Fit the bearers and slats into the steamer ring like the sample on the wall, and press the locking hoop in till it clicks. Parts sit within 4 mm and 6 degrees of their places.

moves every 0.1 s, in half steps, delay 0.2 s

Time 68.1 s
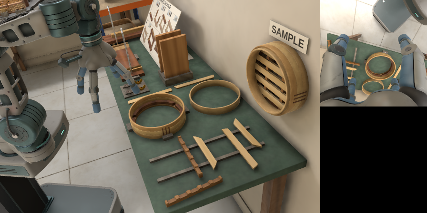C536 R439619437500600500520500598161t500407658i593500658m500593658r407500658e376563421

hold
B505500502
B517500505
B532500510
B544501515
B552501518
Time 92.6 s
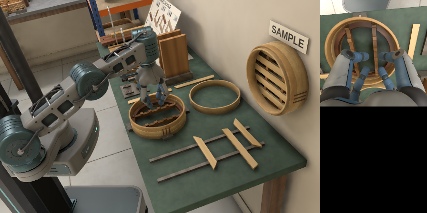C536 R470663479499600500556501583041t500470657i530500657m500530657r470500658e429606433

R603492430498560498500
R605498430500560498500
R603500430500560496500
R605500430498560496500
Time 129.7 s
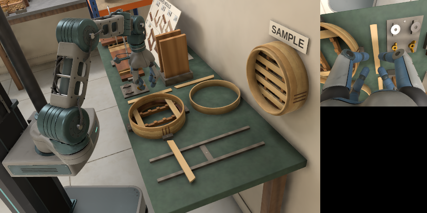C536 R459665513501600499552500586041t500470657i530500657m500530657r470500657e426577451

R498516500502498500500
hold
hold
hold
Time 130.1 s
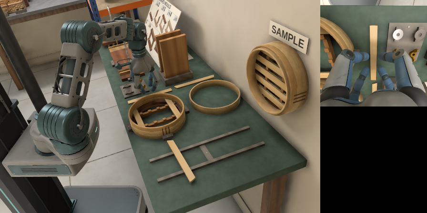C536 R458670514500600500545500589041t500470657i530500657m500530657r470500657e427580454

R500518500
R500534500
R502540500
R500536498
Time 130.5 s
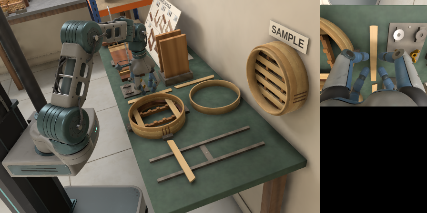C536 R458673514500600500546500589041t500470657i530500657m500530657r470500657e427581454

R500528498
R500520500
R500510500
hold
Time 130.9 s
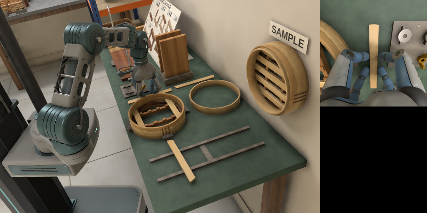C536 R458680514500600500546500589041t500470657i530500657m500530657r470500657e428583456

R500504500
hold
Rt500504500i496500500m500496500r504500500
hold
Rt500504500m500496500r504500500
Rt500504500i496500500m500496500r504500500
Rt500505500i496500500m500496500r504500500
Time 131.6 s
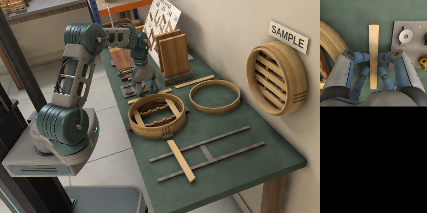C536 R458680514500600500546500589035t500473657i527500657m500527657r473500657e429583456

Rt500501500i499500500m500499500r501500500
Rt500504498i493500497m500492497r507500497
hold
Rm500493497
R500502500i495500498
R500500500
R500498500
R500498500
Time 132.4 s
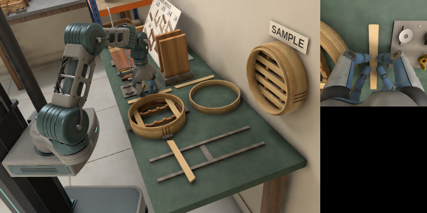C536 R458680514500600500546500589029t500476657i523500656m500523656r476500656e429583456

R500496500t500503499i496500499m500496499r505500499
R500490500t500504499i495500498m500495498r506500498
R500474500i494500497m500494497r507500497
R500458500500502500500t500504498i493500497m500492497r508500496
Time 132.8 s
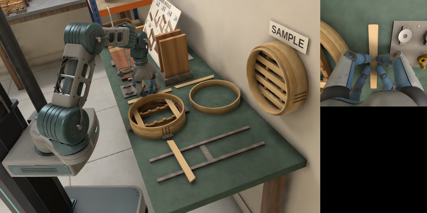C536 R458679514500600500546500589024t500478656i521500655m500521656r479500656e428583456

R502442498500510502500t500505497i492500496m500491496r509500495
R502434492500520504500t500506497i491500496m500490495r511500495
R506436480500538504500t500507497i489500495m500489494r512500494
R510448468498554506500i488500495m500488494r513500494
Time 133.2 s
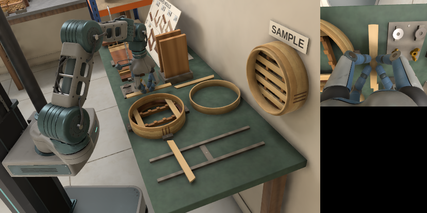C536 R459669514500600500550500587023t500478656i520500655m500521656r479500656e428580454

R513462454498560508500t500508496i487500494m500487493r514500493e501492464
R517472446498562508500t500509496i486500493m500485493r515500493e501494460
R515482440496562508500t500510496i485500492m500484492r516500492
R517492438496562508500t500511495i484500491m500483491r518500491
